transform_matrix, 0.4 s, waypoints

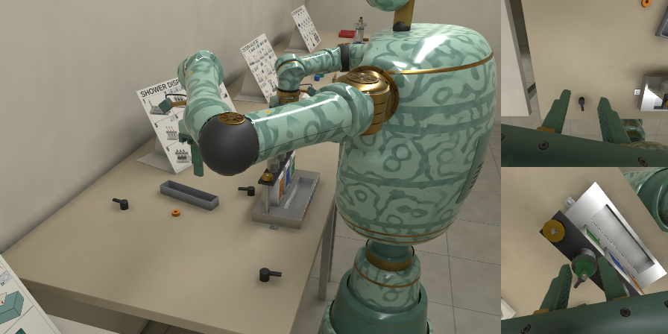R 378 -105 172, 1 1 -100, -96 28 -1, 37. L 350 338 270, 0 0 -100, 1 -100 0, 39. Base. Camera -217 1070 730, 47 -76 -45, -85 -52 0
right matrix: -0.279 -0.960 0.009 0.378 -0.960 0.279 0.006 -0.105 -0.008 -0.007 -1.000 0.172; gripper: 0.037
left matrix: 1.000 0.009 -0.003 0.350 0.009 -1.000 -0.001 0.338 -0.003 0.001 -1.000 0.270; gripper: 0.039
base: 0.000 0.000 0.000

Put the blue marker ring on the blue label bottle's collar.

right matrix: -0.279 -0.960 0.010 0.380 -0.960 0.279 0.006 -0.110 -0.009 -0.008 -1.000 0.201
left matrix: 1.000 0.009 -0.003 0.350 0.009 -1.000 0.000 0.338 -0.003 0.000 -1.000 0.270
